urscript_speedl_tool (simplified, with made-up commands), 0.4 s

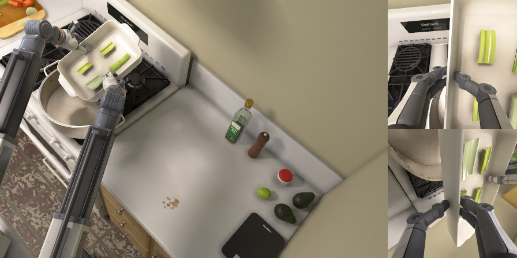R -166 988 808, -10 55 83, -70 -63 33, 3, tips 0 -13 146, 12 6 145, -12 7 146. L -303 984 962, 43 75 50, 68 10 -73, 0, tips 0 9 144, 12 -8 146, -12 -7 146. Camera 1272, 12 84 52, 99 -14 0

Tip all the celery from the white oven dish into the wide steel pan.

right: speedl(in_tool([-0.007, 0.080, 0.000, 0.35, -0.49, -0.34]), a=5)
right: rq_move(255)
right: set_thumb([0.000, 0.003, -0.002])
right: set_index([0.000, 0.003, 0.001])
right: set_middle([0.000, 0.000, 0.000])
left: speedl(in_tool([0.024, -0.058, -0.061, 0.10, 0.58, -0.02]), a=5)
left: rq_move(255)
left: set_thumb([0.000, 0.000, 0.000])
left: set_index([0.000, 0.000, 0.000])
left: set_middle([0.000, 0.000, 0.000])
